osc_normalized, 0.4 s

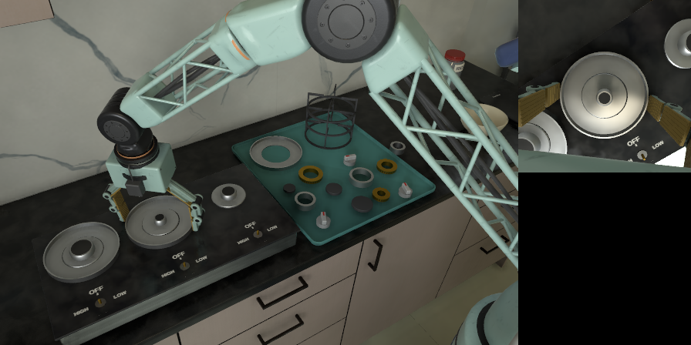R 676 558 936, 9 -8 -99, -64 -76 0, 176. Camera -103 714 1737, 66 -37 -65, -50 -87 -1

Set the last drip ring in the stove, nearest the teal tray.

[0.000, 0.000, 0.050, 0.000, 0.000, 0.000, -1.00]
